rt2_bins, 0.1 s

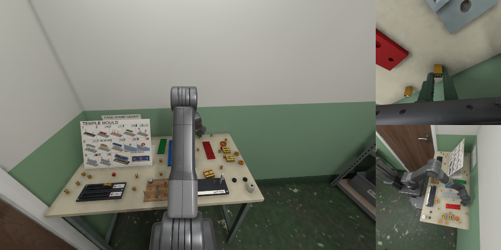R 733 -157 27, 36 -23 -90, 54 84 0, 15. Base. Camera -79 -7 678, 83 -6 -56, -7 -100 0

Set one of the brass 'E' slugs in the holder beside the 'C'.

0 128 128 128 128 128 128 254 128 128 128
